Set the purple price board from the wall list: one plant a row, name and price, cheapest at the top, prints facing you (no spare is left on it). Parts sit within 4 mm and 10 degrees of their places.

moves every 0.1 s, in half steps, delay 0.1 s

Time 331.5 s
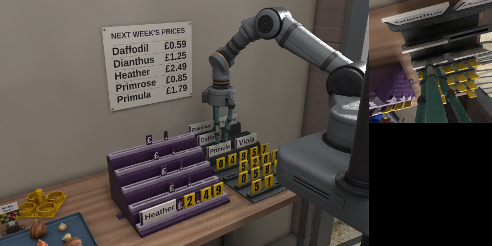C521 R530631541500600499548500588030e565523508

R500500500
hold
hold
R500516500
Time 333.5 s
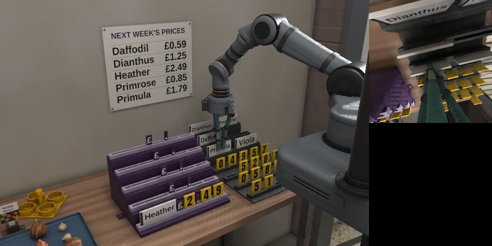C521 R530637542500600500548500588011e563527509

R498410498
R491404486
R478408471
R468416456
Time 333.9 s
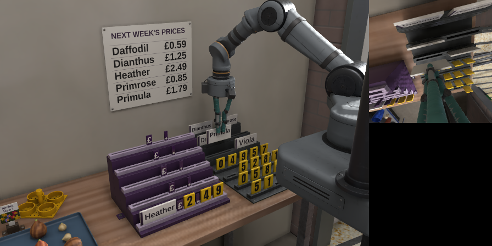C521 R529619540500600500548500588011e567516505

R463422445
R456432437
R453446433
R446466425e480492461
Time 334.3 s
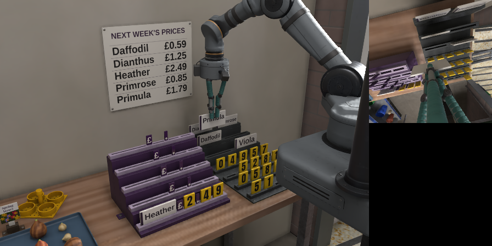C521 R520600527500600501548500588011e564505493

R442488418e473500462
R440498416
R440500416
R442506418
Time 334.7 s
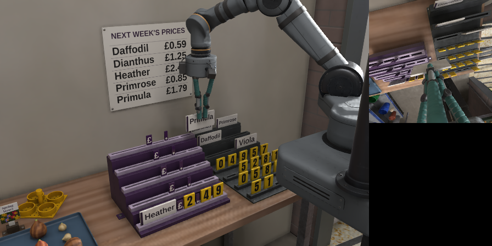C521 R509597512500600501548499588011e559505487

R442512418
R442518418
R442524418
R441526420
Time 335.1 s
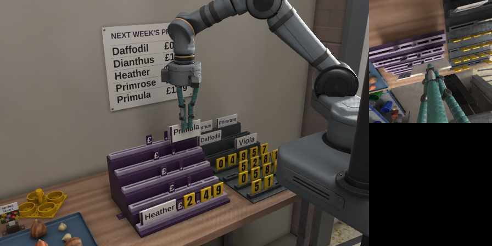C521 R496599493501600500548499588011e550507479

R443528420
R445530421
R443532420
R445536423
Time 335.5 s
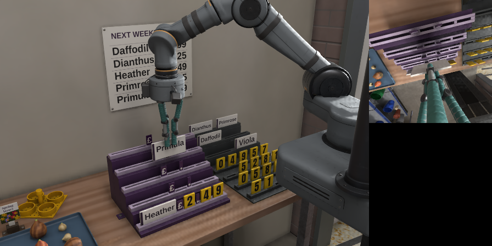C521 R484606475501600501548499588011e538511470

R446540425
R459542442
R475544464e476534480
R489530485e491526494
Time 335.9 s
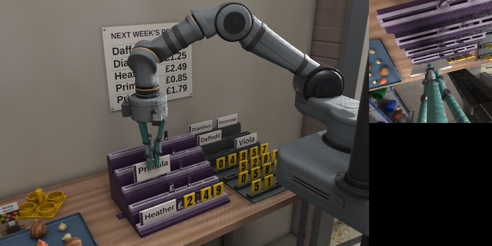C521 R472616459501600501548499588011e525521460

R498512498
hold
hold
R500538502
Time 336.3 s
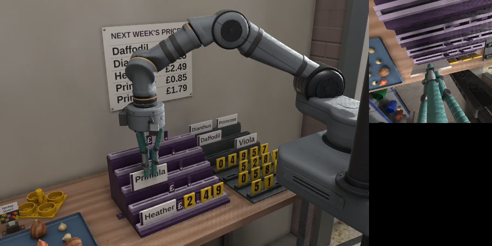C521 R471619458500600500548500588011e525522460

R500572502
R500568502
R500544502
R502528500
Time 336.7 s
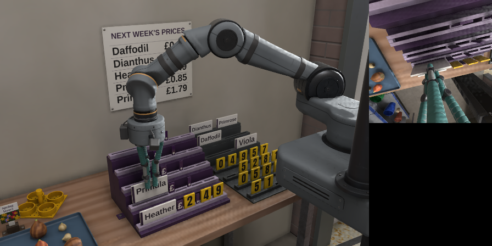C521 R471631458501600500548499588011e522529461

R500518498500500502510
R500510500
hold
hold
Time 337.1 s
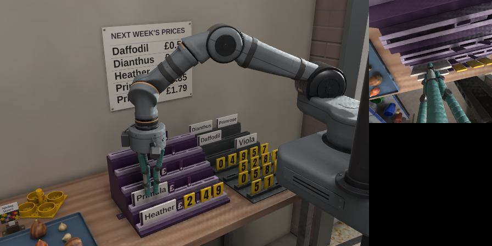C521 R471635458500600500548500588021e522531461

R500494500500500500508
R500474500
R502450500
R512428502
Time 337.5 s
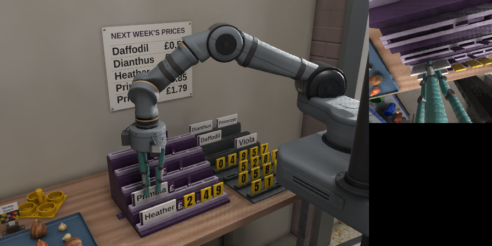C521 R471632458500600500548500588030e522529461

R529422508
R559456519
R588496529
R599514533
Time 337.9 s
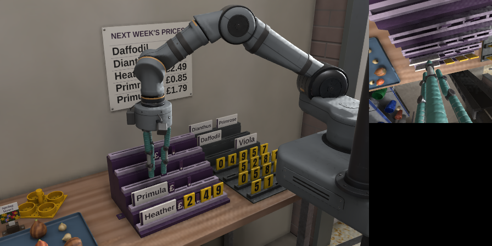C521 R478619460499600500548500588030e531518462

R599516533
R598518531e568482517
R600518531e566482516
R600516531e565484514
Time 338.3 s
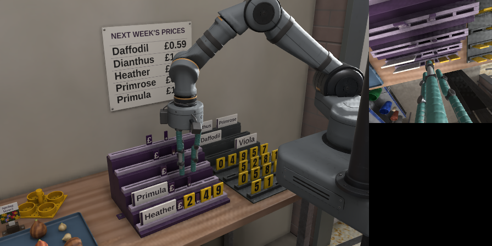C521 R500622467499600500548500588030e547513466

R600516531
R598516531
R598518531
R597518533
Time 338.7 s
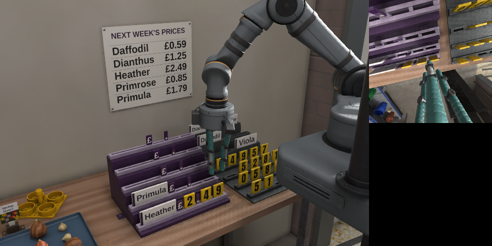C521 R525626475499600500548500588030e565508470

R599516533
R599516533500500498500
R598516531
R598518531
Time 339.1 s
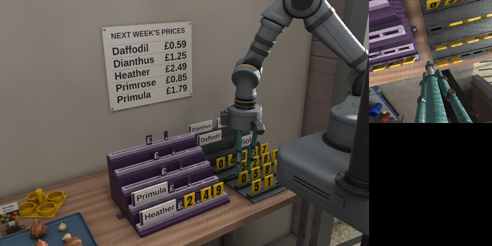C521 R544630482499600500548500588030e574505473

R594520530
R573524524
R548526516
R523518509
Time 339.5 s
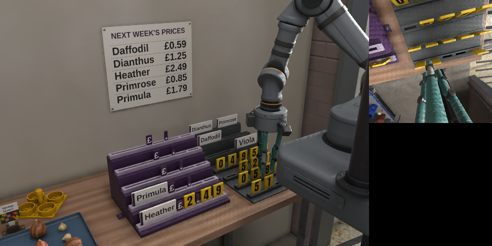C521 R564634488499600500548501588030e583505478

hold
hold
hold
hold
